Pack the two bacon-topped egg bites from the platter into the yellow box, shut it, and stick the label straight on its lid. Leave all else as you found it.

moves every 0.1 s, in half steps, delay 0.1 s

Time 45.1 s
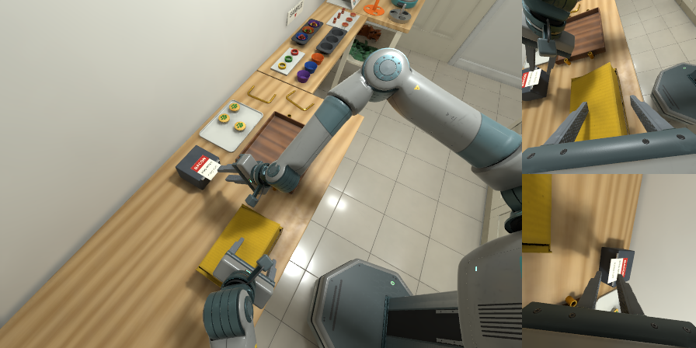C559 R475676355434564539445424533034e578590376 L507671289519581555585515450096e522638173

R501498499 L556506467
L538530478
L521544489
L511550496e509524492
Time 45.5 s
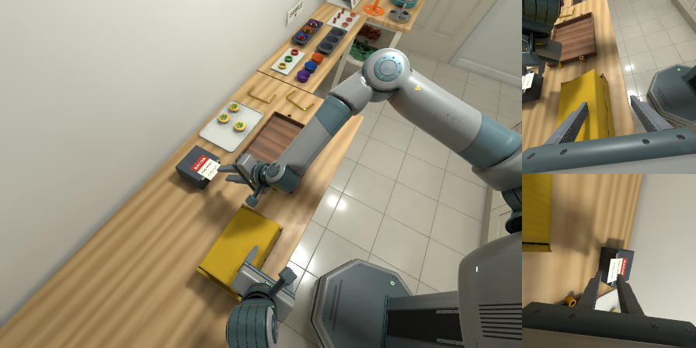C559 R475676355434564539445423532034e578591376 L516671283518581555585515450096e524638166

L507552498e508522497
L503546500
L503540500
L503530500
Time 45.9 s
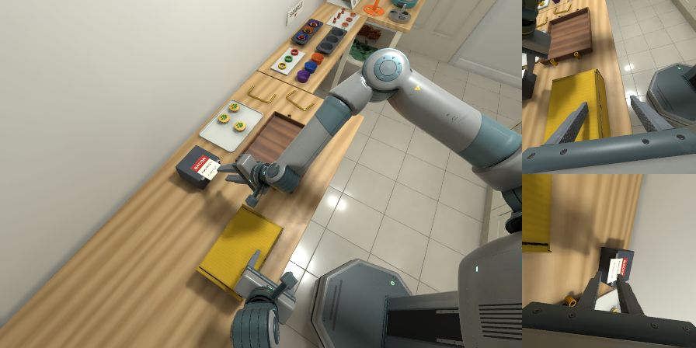C559 R475676355434564539445423532034e577591376 L517678282519581555585515449096e525642165

L503522500
hold
hold
L501498501
